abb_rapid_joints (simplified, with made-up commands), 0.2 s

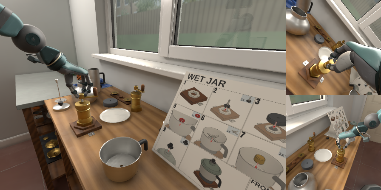R joints -7 8 121 10 -2, 563 74 948, 7 -1 -100, 99 14 6, 13, tips 17 31 124, 25 59 126, 7 60 125. Torso joints 530. Base. Camera 398 -480 1152, 62 70 -36, 75 -66 2
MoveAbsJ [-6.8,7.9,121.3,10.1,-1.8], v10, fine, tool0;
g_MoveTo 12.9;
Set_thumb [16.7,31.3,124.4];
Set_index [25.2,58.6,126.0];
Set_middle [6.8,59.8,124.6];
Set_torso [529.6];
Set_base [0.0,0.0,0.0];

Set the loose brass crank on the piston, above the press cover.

MoveAbsJ [-6.8,7.9,121.3,10.0,-1.7], v10, fine, tool0;
g_MoveTo 0.0;
Set_thumb [16.2,30.2,124.4];
Set_index [25.1,59.1,125.9];
Set_middle [6.8,60.3,124.6];
Set_base [0.1,0.0,0.0];
